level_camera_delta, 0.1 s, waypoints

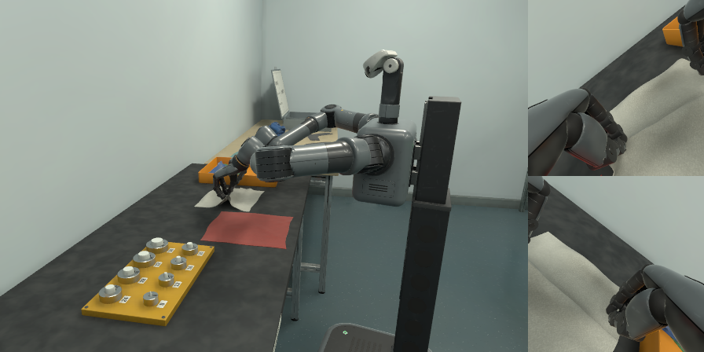R -104 476 1559, -6 100 -6, -99 -5 14, 0, tips 17 46 121, 24 55 124, 6 53 123, -13 50 121. L -136 474 1386, -2 100 9, 96 5 -26, 0, tips 17 -40 122, 24 -48 124, 6 -49 125, -13 -48 121. Base. Camera 523, 0 28 96, 100 -2 0

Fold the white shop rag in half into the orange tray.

R500496500500500500501t500496503i500497500m500499501r500502500 L500494500t502480491i499514494m500509495r500500500 B499500500
